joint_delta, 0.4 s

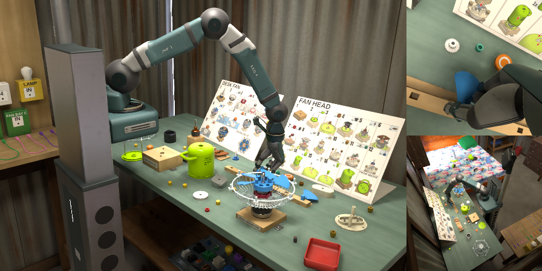R joints 38 55 94 31 -20, 437 -293 41, -57 18 -80, 76 -25 -60, 0, tips 44 35 122, 21 41 116, 5 40 64. Torso joints 713. Base. Camera -470 -1103 615, 58 74 -33, 79 -62 0

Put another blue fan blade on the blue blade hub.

R496519487493464500t498501501i499500500m500499500 B500500500
